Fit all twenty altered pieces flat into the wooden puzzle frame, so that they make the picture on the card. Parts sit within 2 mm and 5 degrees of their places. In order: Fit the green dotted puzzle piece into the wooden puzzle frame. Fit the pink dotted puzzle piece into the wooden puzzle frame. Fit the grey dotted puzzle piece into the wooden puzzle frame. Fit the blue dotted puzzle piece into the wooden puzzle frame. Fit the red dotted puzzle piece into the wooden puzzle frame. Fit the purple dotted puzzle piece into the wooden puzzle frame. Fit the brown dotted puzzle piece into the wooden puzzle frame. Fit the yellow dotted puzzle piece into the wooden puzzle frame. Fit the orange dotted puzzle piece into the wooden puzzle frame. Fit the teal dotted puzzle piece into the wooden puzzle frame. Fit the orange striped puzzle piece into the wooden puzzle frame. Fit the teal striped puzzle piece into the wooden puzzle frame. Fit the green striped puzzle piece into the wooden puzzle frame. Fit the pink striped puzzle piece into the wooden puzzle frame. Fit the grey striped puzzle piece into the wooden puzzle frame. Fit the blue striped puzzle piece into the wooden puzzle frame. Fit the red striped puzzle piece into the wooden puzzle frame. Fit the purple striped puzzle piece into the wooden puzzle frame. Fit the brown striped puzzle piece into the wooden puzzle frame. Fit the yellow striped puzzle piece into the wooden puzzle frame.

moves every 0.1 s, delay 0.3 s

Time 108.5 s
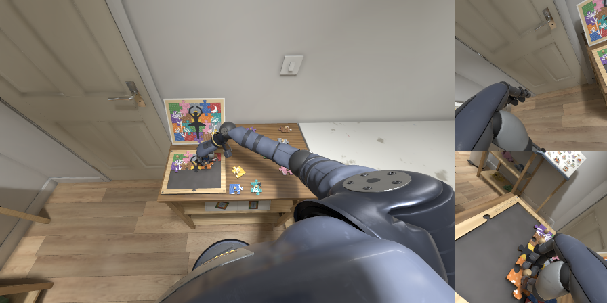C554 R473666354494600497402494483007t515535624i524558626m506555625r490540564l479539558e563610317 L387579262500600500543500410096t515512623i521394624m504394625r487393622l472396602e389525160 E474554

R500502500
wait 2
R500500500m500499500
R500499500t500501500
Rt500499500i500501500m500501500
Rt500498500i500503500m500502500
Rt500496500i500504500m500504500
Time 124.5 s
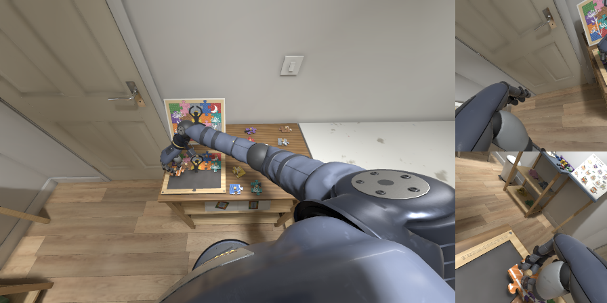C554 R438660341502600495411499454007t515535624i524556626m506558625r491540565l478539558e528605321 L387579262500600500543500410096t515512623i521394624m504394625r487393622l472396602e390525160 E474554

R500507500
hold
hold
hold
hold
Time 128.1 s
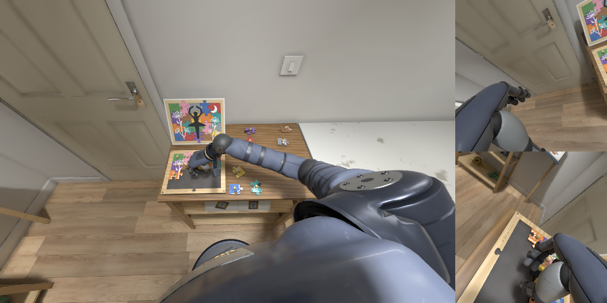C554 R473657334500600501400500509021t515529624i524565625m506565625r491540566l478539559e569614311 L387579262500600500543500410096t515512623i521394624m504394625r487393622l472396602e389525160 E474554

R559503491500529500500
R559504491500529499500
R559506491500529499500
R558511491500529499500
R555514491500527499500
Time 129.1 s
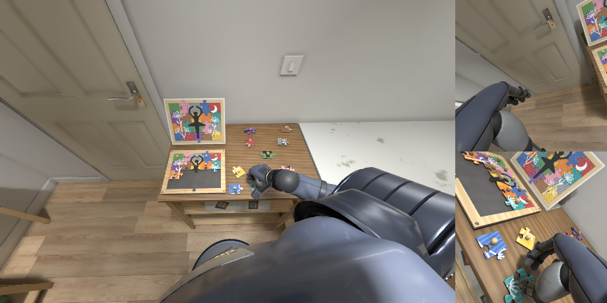C554 R531662325499600501453499588021t515529624i524565625m506565625r491540566l478539559e614601267 L387579262500600500543500410096t515512623i521394624m504394625r487393622l472396602e389525160 E474554

hold
R500508500
R500515500t500505500i500496500m500497500
R500515500i500495500m500496500
R500511500t500505500i500495500m500496500
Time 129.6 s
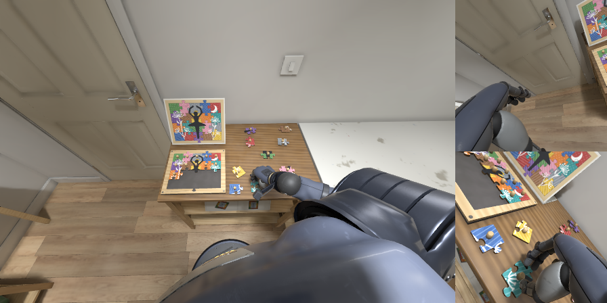C554 R533664324500600501457499590021t515529624i524565625m506565625r491540566l478539559e614601263 L387579262500600500543500410096t515512623i521394624m504394625r487393622l472396602e389525160 E474554

R501506500t500505500i500495500m500496500
Rt500504500i500495500m500496500
R500500500t500504500i500495500m500496500
Rt500501500i500499500m500501500
Rm500500499
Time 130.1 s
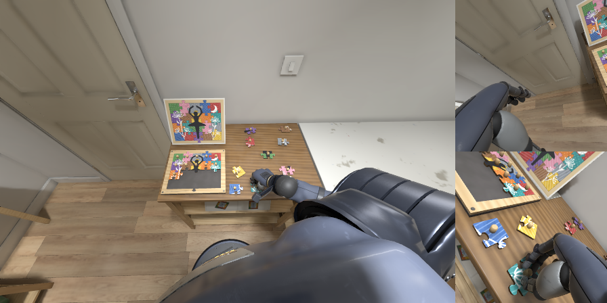C554 R534670324500600500457500590009t515535624i524558626m506560625r491540566l478539559e612603262 L387579262500600500543500410096t515512623i521394624m504394625r487393622l472396602e389525160 E474554

R500499500r499500499l501500499
R500494500t501502499m500499500
R500488500
R500480500i499499499
R500476500
R500484499t500501500
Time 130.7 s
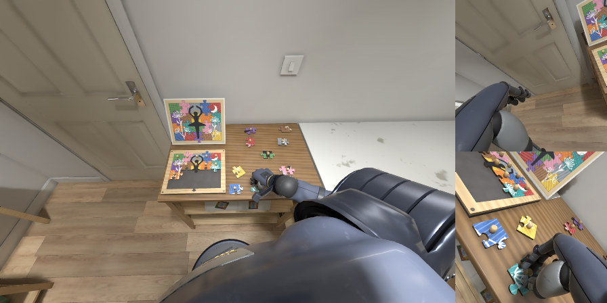C554 R533669324500600500457499590007t515536625i524558626m506559625r490540565l479539559e612603262 L387579262500600500543500410096t515512623i521394624m504394625r487393622l472396602e389525160 E474554

hold
hold
Ri500499500
R499499501
R491497502
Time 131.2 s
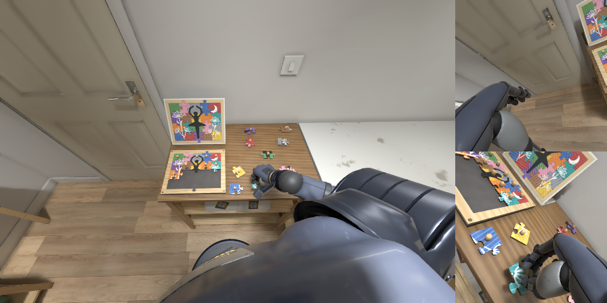C554 R533660324500600501457500590008t515536625i524558625m506559625r490540565l479539558e615600264 L387579262500600500543500410096t515512623i521394624m504394625r487393622l472396602e389525160 E474554

R481496504
R465494507500499499500t499502499
R450494509500498499500
R442495510500498499500
R440497511500498499500t500501500
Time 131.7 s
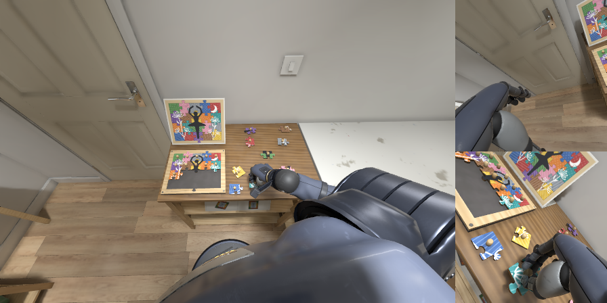C554 R529660325500600501457499590008t515536625i524558625m506559625r490540565l479539558e612604266 L387579262500600500543500410096t515512623i521394624m504394625r487393622l472396602e389525160 E474554

R440498511500497499500
R441498510
R441499510501498500500
R440500510501498499500
R440500510501498499500
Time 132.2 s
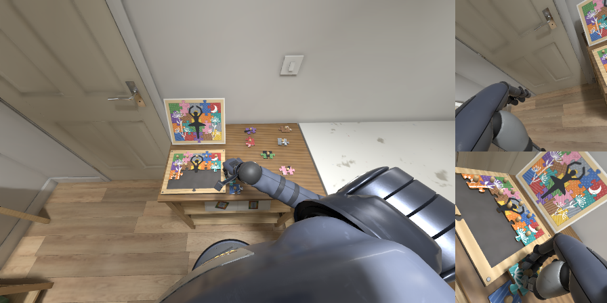C554 R500658331502600500453501588008t514536624i524557625m506559625r490540565l479539558e583624277 L387579262500600500543500410096t515512623i521394624m504394625r487393622l472396602e389525160 E474554

R441501510500498500500e449497525
R442503510500498500500e457488537
R447505510501498500500e460485534
R460508508501498500500e468489518
R474510505
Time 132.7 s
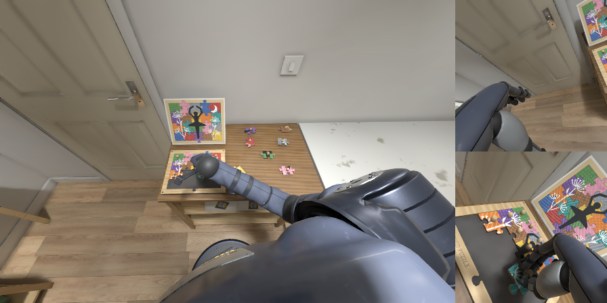C554 R467658337504600501450501586008t514536625i524557625m506559625r490540565l479539558e552629288 L387579262500600500543500410096t515512623i521394624m504394625r487393622l472396602e389525160 E474554

R488512502
R498512500
R502510500
R501507501
R500504500t501502500
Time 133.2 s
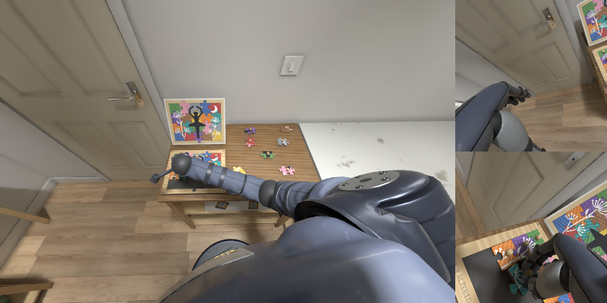C554 R448662340505600502447501585008t514536625i524557625m506559625r490540565l479539558e536625297 L387579262500600500543500410096t515512623i521394624m504394625r487393622l472396602e389525160 E474554

hold
hold
hold
R501501500499501500500
R501502500499502500500
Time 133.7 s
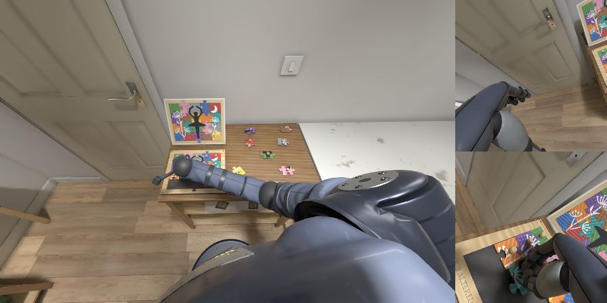C554 R448666340505600502448501585007t515536625i524557625m506559625r490540565l479539558e537625296 L387579262500600500543500410096t515512623i521394624m504394625r487393622l472396602e389525160 E474554

R501503500
R500504500
R500504500
R500503500
R500502500
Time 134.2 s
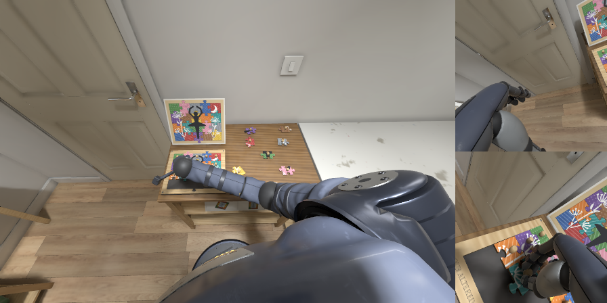C554 R448666340505600501449501586007t515536625i524557625m506559625r490540565l479539558e536625296 L387579262500600500543500410096t515512623i521394624m504394625r487393622l472396602e389525160 E474554

hold
hold
Rt500501499
R500499500t500501500
Rt500499500i500501500m500501500
Rt500498500i500503500m500503500
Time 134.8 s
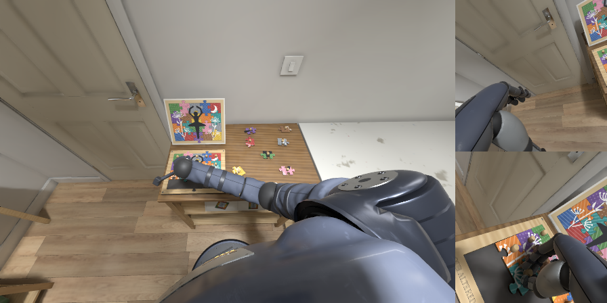C554 R448668340505600501449501586007t515536625i524557625m506559625r490540565l479539558e536625296 L387579262500600500543500410096t515512623i521394624m504394625r487393622l472396602e389525160 E474554

Rt500496500i500504500m500504500
R500498500t500494500i500505500m500505500
R500490500t500494500i500505500m500504500r500500501l500500501
R502482500
R509483502499501500500
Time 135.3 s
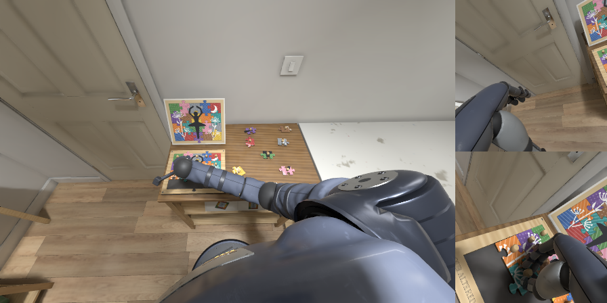C554 R448668340505600501449501586014t515533625i524561625m506562625r490540565l479539558e536625296 L387579262500600500543500410096t515512623i521394624m504394625r487393622l472396602e389525160 E474554

R519488506499503500500
R535490511500506501500
R548490514500508501500e538502502
R555491516500509501500e542500501
R556494517500509500500e543498498
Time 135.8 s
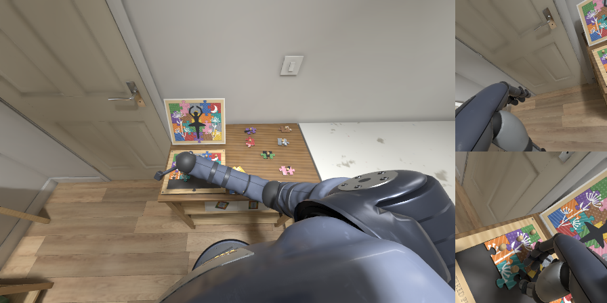C554 R454660342504600500452502588022t515528625i524565625m506565625r490540566l479539559e539625297 L387579262500600500543500410096t515512623i521394624m504394625r487393622l472396602e389525160 E474554

R556497517500509500500e543496496
R556499517500510500500e543495495
R556500516500510500500
R556501516500509500500
R557501517500509501500
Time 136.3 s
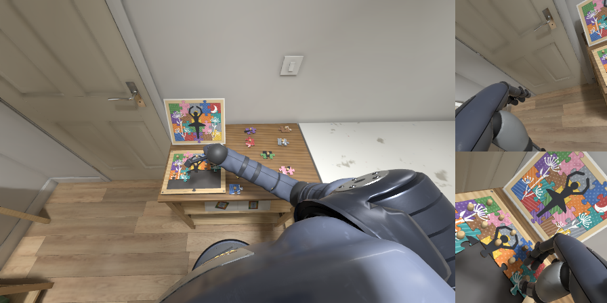C554 R484657350503600500467501594022t515528625i524565625m506565625r490540566l479539559e561625296 L387579262500600500543500410096t515512623i521394624m504394625r487393622l472396602e389525160 E474554

R557501517500510501500
R557501517500510500500e538483493
R556502517500509500500
R556503517500509500500
R556506516500509500500
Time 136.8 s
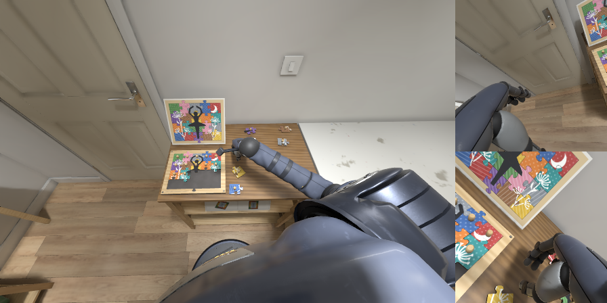C554 R514657359501600500485500599022t515528625i524565625m506565625r490540566l479539559e583620291 L387579262500600500543500410096t515512623i521394624m504394625r487393622l472396602e389525160 E474554

R555509516500509500500
R552512515500509501500
R540511512501507500500
R525509507501504500500
R511505503500502500500
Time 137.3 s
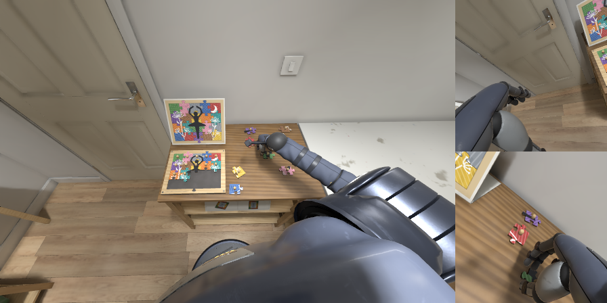C554 R545661368500600500502500600022t515528625i524565625m506565625r490540566l479539559e600610286 L387579262500600500543500410096t515512623i521394624m504394625r487393622l472396602e389525160 E474554

hold
hold
R500500500
R500501500
R500507500
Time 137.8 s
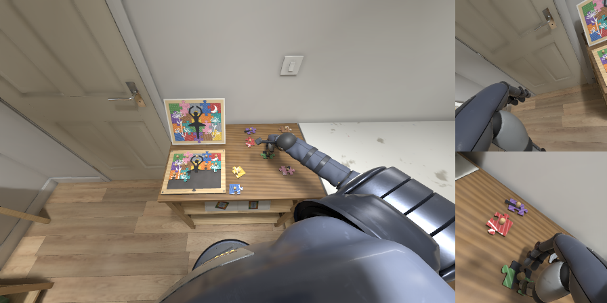C554 R554664371500600500507500600022t515528625i524565625m506565625r490540566l479539559e604608284 L387579262500600500543500410096t515512623i521394624m504394625r487393622l472396602e389525160 E474554

R500513500t500506500i500496500m500496500
R500514500t500507500i500495500m500495500e497503500
R500511500t500507500i500495500m500495500
R500506500t500506500i500494500m500495500
Rt500506500i500495500m500495500
Rt500501500i500494500m500497500
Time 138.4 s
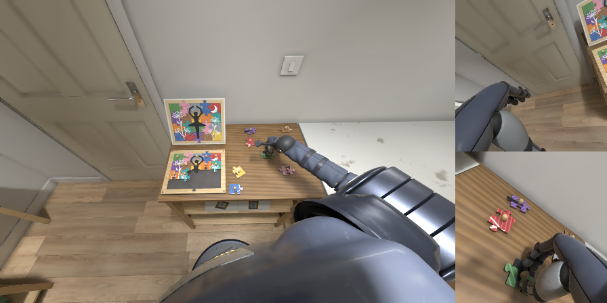C554 R554668371500600500507500600015t515532625i524562626m506562625r490540566l479539559e603609284 L387579262500600500543500410096t515512623i521394624m504394625r487393622l472396602e389525160 E474554

Rt500503498i500499499m500499499
Rt500503498r500500499
R500499500l500500499
R500494500
R500487500
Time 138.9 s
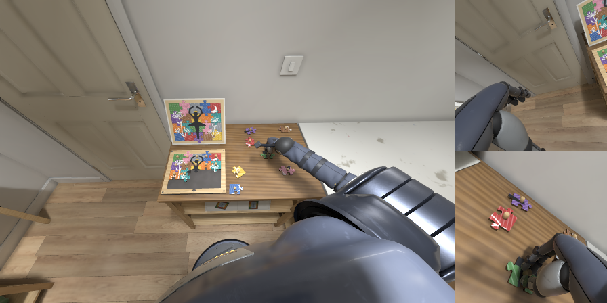C554 R554670371500600500507500600007t515536625i524556626m506558626r490540566l479539559e603609284 L387579262500600500543500410096t515512623i521394624m504394625r487393622l472396602e389525160 E474554

R500480499
R500477499
R500485500
hold
hold
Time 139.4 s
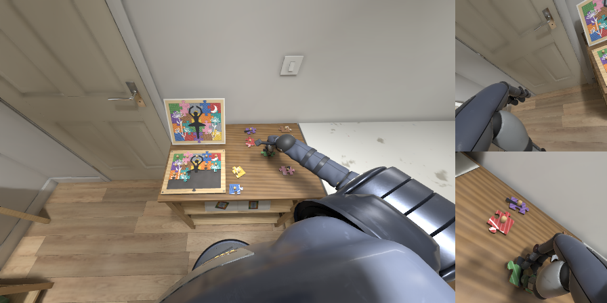C554 R554665371500600500508500600007t515537624i524557625m506559625r490540565l478539558e604607284 L387579262500600500543500410096t515512623i521394624m504394625r487393622l472396602e389525160 E474554

R500500500
R499499499
R492498497
R482496494
R466494489501500499500
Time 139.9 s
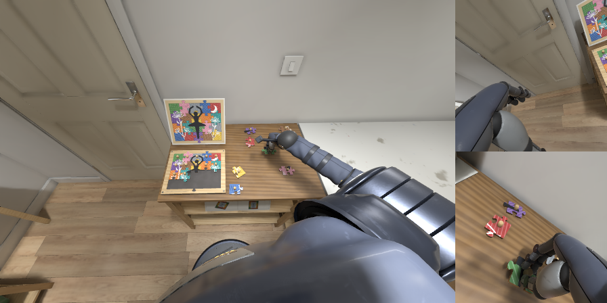C554 R554661371500600500507500600007t515537624i524557625m506559625r490540565l478539558e605606285 L387579262500600500543500410096t515512623i521394624m504394625r487393622l472396602e389525160 E474554

R452494485
R445495482501499500500
R443497481e465522507
R443499481500499499500e461521508
R443499482e458520506
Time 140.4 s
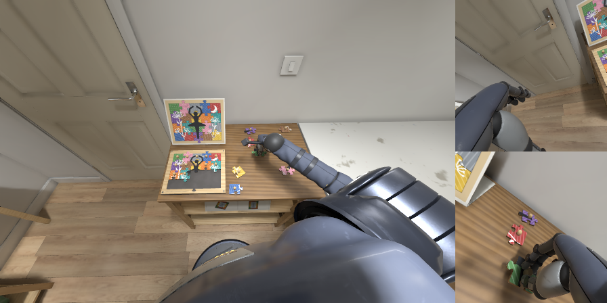C554 R537658365500600501507499600007t515537624i524557625m506559625r490540565l478539558e598613286 L387579262500600500543500410096t515512623i521394624m504394625r487393622l472396602e389525160 E474554

R444499481501499500500e456519504
R444500481e455516502
R443500481501499500500e453513502
R443500481e452510502
R444502481500499499500
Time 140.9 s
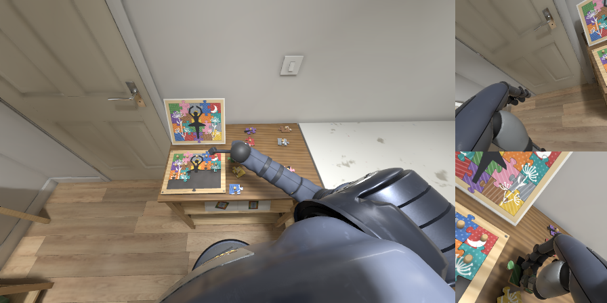C554 R507657355501600502505498600007t515537624i524557625m506559625r490540565l478539558e576624289 L387579262500600500543500410096t515512623i521394624m504394625r487393622l472396602e389525160 E474554

R444502481
R445504482501499500500
R448506483
R461508487501499500500
R475509491e481497499
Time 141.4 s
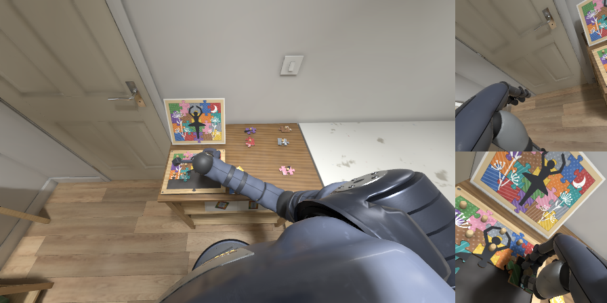C554 R476658345502600503504497600007t515537624i524557625m506559625r490540565l478539558e550629289 L387579262500600500543500410096t515512623i521394624m504394625r487393622l472396602e389525160 E474554

R489511496
R498512499
R501510500
R500507500
hold
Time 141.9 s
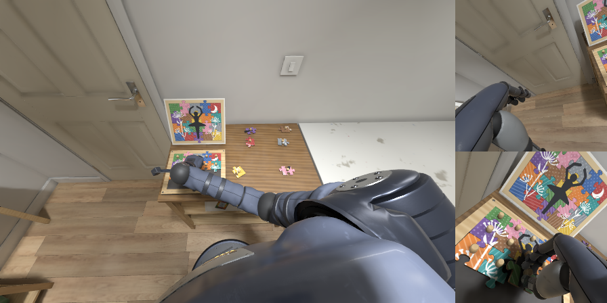C554 R460663340503600505503495600007t515537624i524557625m506559625r490540565l478539558e535628288 L387579262500600500543500410096t515512623i521394624m504394625r487393622l472396602e389525160 E474554

hold
hold
R501500500
hold
hold
R500501500
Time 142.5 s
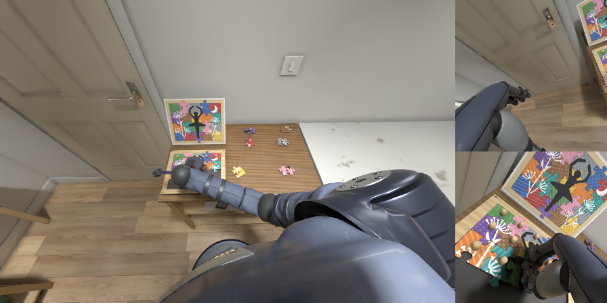C554 R460666340502600505503495600007t515537624i524557625m506559625r490540565l478539558e535629287 L387579262500600500543500410096t515512623i521394624m504394625r487393622l472396602e389525160 E474554

R501502499501500499500
R501504499
R501505500
R500504500
R500503500
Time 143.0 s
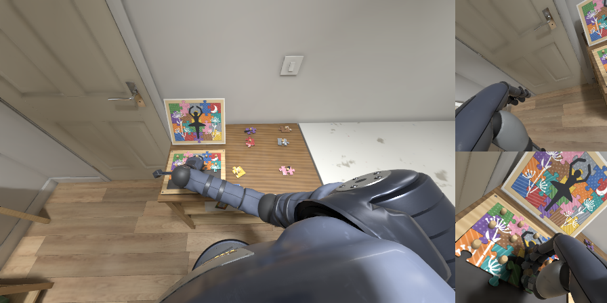C554 R461666340503600505503495600007t515537624i524557625m506559625r490540565l478539558e535629287 L387579262500600500543500410096t515512623i521394624m504394625r487393622l472396602e389525160 E474554

hold
hold
R500500501t500502500
R500499501t500501500m500499500
Rt500499500i500501500m500501500
Rt500498500i500503500m500502500
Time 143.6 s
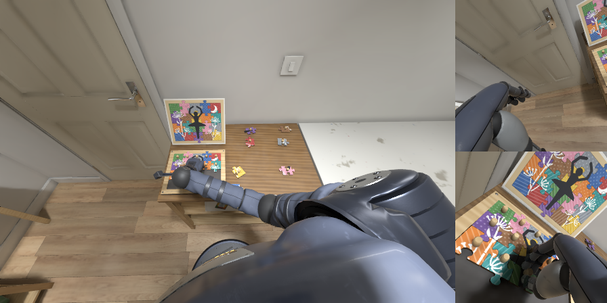C554 R461668340503600505503494600006t515537624i524557625m506559625r490540565l478539558e535629287 L387579262500600500543500410096t515512623i521394624m504394625r487393622l472396602e389525160 E474554

Rt500497500i500504500m500504500
R500498500t500495500i500505500m500505500
R500490500t500494500i500505500r500500501l500500501
R502482500500501500500
R509483500500502500500
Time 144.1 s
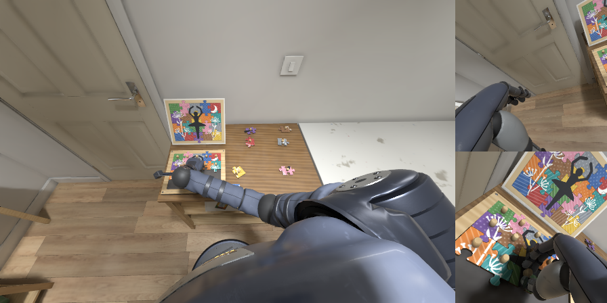C554 R461668340503600505503495600012t515534625i524561625m506562625r490540565l478539558e535629287 L387579262500600500543500410096t515512623i521394624m504394625r487393622l472396602e389525160 E474554

R520489501500504500500l501500500
R537491502500507501500e526504499
R552489504499509501500
R559491504499511501500
R561494504499511500500
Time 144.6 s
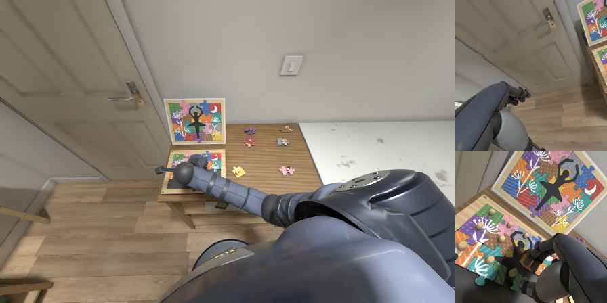C554 R467661341503600505508494600021t515529624i524565625m506565625r490540566l478539559e538629287 L387579262500600500543500410096t515512623i521394624m504394625r487393622l472396602e389525160 E474554

R561497503499511500500i499500500e543499490
R561499504499512500500e543496490
R561500504500512500500e542494488
R561501504500512500500e541493486
R561501504499511501500e540490485
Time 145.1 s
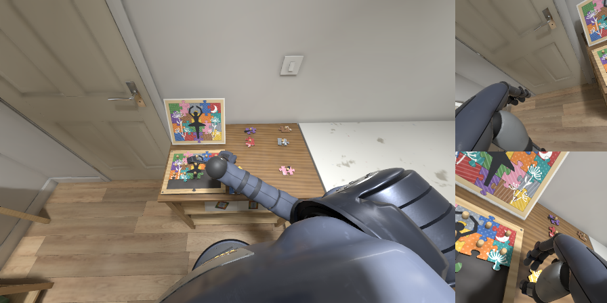C554 R499657342502600503527496596021t515529624i524565625m506565625r490540566l479539559e559630283 L387579262500600500543500410096t515512623i521394624m504394625r487393622l472396602e389525160 E474554

R561501504499511501500e539488484
R560501504499511500500e537486484
R560502504499512500500e535484484
R561503504500512500500
R561506504500511500500
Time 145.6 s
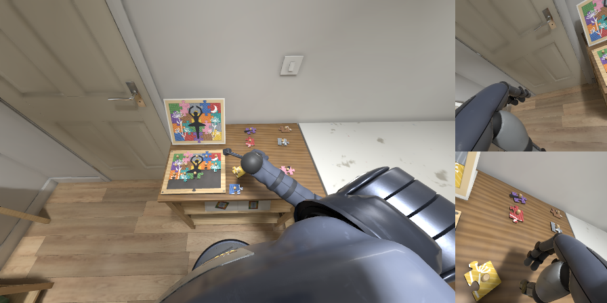C554 R532657344501600502547498588021t515529624i523565625m506565625r490540566l479539559e582625274 L387579262500600500543500410096t515512623i521394624m504394625r487393622l472396602e389525160 E474554

R559509504499511500500
R555511503499511500500
R542511502500508500500e514489489
R527508502500505500500
R513504501
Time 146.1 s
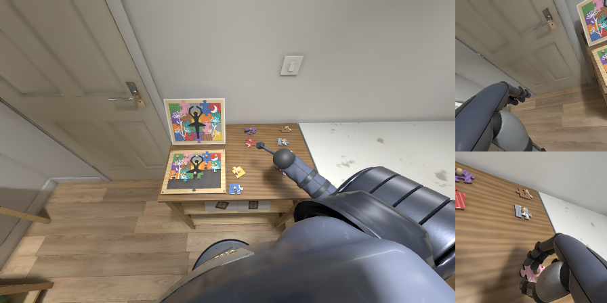C554 R564661346500600500565500576021t515529624i523565625m506565625r490540566l479539559e598617265 L387579262500600500543500410096t515512623i521394624m504394625r487393622l472396602e389525160 E474554

R504502500500501499500
hold
hold
R500507499
R501514499t500505500i500497500m500495500
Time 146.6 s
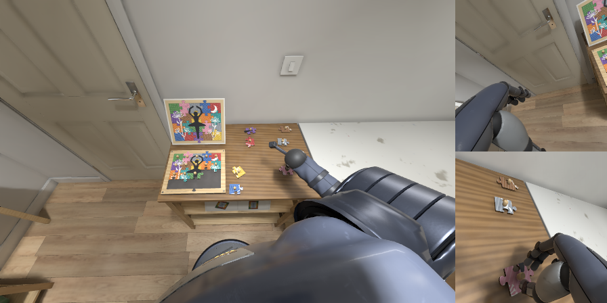C554 R575664347500600500570500571021t515529624i523565625m506565625r490540566l479539559e603613261 L387579262500600500543500410096t515512623i521394624m504394625r487393622l472396602e389525160 E474554

R500515500i500496500
R500512500t500505500i500496500m500495500
Rt500505500i500496500m500494500
Rt500505500i500496500m500495500
R500500500t500505500i500496500m500494500
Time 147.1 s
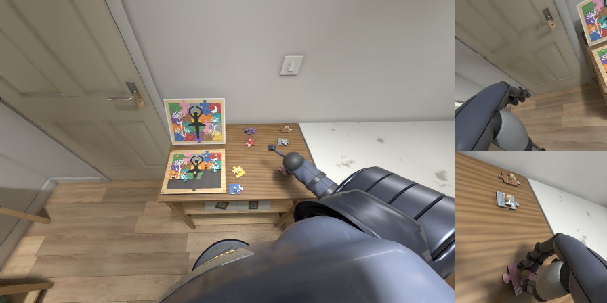C554 R575669347500600500570500571014t515533625i523562625m506561626r490540566l479539559e601615260 L387579262500600500543500410096t515512623i521394624m504394625r487393622l472396602e389525160 E474554

Rt500500499m500500499
Rt500502499i500500499m500499499
R500499500i500501500r500500499l500500499
R500494500
R500488500
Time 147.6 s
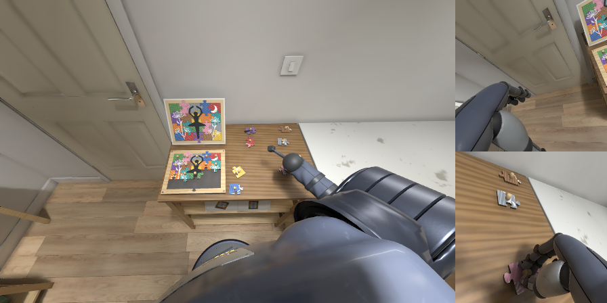C554 R575670347500600500570500571007t515535625i524558626m506557626r490540566l479539559e601615260 L387579262500600500543500410096t515512623i521394624m504394625r487393622l472396602e389525160 E474554

R500480500
R500476500e508494505
R500484500e506495504
hold
hold
